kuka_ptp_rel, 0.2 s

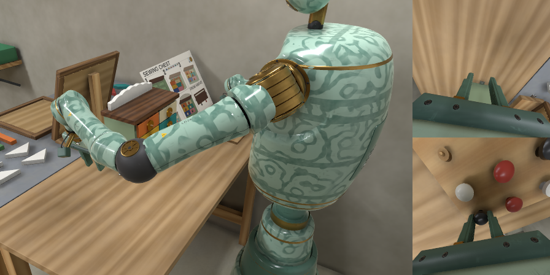R joints 15 37 -25 109 92 -134 -88, 352 -279 34, -10 2 -99, -18 -98 0, 28. L joints 55 47 -47 77 112 -109 -31, 521 337 144, 2 -26 -97, 100 8 0, 35. Torso joints 416. Base. Camera -162 887 716, 43 -76 -49, -86 -51 5

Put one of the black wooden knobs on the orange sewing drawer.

R: PTP_REL {A1 0.82, A2 1.32, A3 -0.56, A4 1.72, A5 2.33, A6 -1.05, A7 2.33}
R: GRIP(0.0)
L: PTP_REL {A1 -0.01, A2 0.02, A3 0.00, A4 0.05, A5 0.00, A6 0.01, A7 0.02}
